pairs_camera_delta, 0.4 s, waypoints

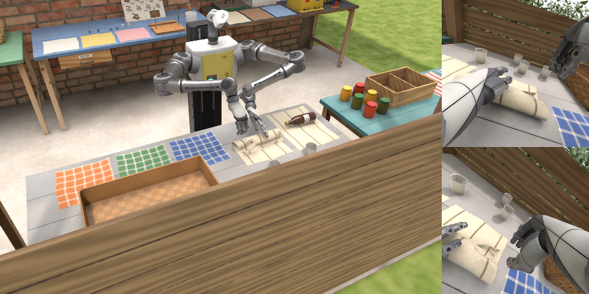R 103 -93 1780, 0 78 62, 42 56 -71, 32, tips 15 27 134, 25 75 135, 6 75 135, -11 75 131. L 148 -87 1912, -47 88 -11, -78 -35 52, 40, tips 30 -105 101, 29 -155 105, 5 -166 110, -19 -157 104. Base. Camera 1188, 0 -78 -62

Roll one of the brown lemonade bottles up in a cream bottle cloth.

R: position x=+0 y=+0 z=+0 grip=-1 thumb thumb_x=+0 thumb_y=-1 thumb_z=+0 index index_x=+0 index_y=+0 index_z=+0 middle middle_x=+0 middle_y=+0 middle_z=+0 ring ring_x=+0 ring_y=+0 ring_z=+0 | L: position x=+7 y=+14 z=-9 rotation rx=+0.3 ry=-0.8 rz=+0.8 grip=-1 thumb thumb_x=+0 thumb_y=+0 thumb_z=+0 middle middle_x=+0 middle_y=+0 middle_z=+0 ring ring_x=-6 ring_y=+4 ring_z=+4 | base forward=+0 left=+0 turn_left=+0.0
